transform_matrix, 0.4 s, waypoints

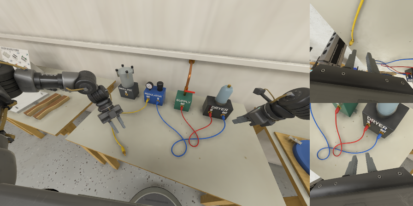R 473 -353 1031, 36 24 -90, 56 -83 0, 26. L 414 230 945, -36 -46 -81, 78 -62 0, 31. Base. Camera 132 9 1433, 71 8 -70, 11 -99 0
right matrix: 0.748 0.560 0.357 0.473 0.506 -0.829 0.239 -0.353 0.430 0.002 -0.903 1.031; gripper: 0.026
left matrix: 0.502 0.784 -0.364 0.414 0.636 -0.620 -0.459 0.230 -0.586 0.000 -0.810 0.945; gripper: 0.031
base: 0.000 0.000 0.000

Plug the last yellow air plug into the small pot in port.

right matrix: 0.753 0.550 0.363 0.474 0.498 -0.835 0.232 -0.353 0.431 0.006 -0.903 1.031
left matrix: 0.650 0.584 -0.486 0.382 0.473 -0.812 -0.343 0.240 -0.595 -0.007 -0.804 0.936
